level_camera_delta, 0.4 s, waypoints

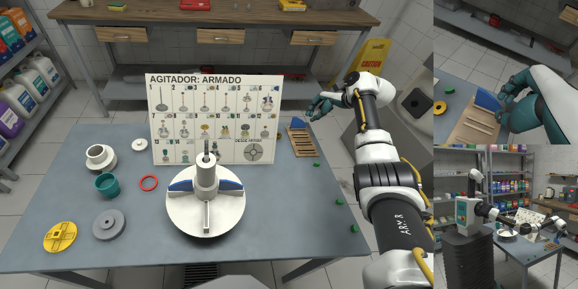R 381 518 595, -33 94 -2, -5 1 100, 16, tips 15 31 124, 23 61 126, 6 62 125, -10 40 66, -21 39 60. Base. Head -18 42. Camera 607, 3 76 65, 100 -4 0

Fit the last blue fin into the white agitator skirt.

R501503506501499501499t500500500m500500500r500500500l500500500 B500500500
